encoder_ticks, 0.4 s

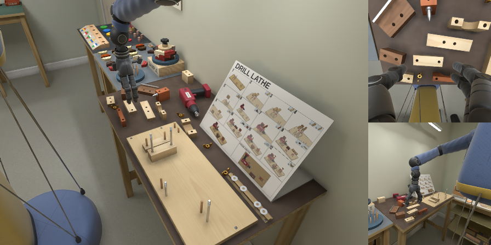R joints 85 28 -116 117 -67 -16 -88, 571 -82 100, -1 0 -100, -11 -99 0, 109, tips 0 -67 176, 15 65 178, -15 65 178. Torso joints 937. Base. Camera 244 -1098 749, 41 66 -63, 85 -53 0
3015,2368,732,3374,1288,1865,1052,109,0,-67,176,15,65,178,-15,65,178,937,0,0,2048

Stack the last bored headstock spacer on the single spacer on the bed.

2975,2359,718,3338,1320,1831,1021,115,0,-69,176,15,68,178,-15,68,178,937,0,0,2048
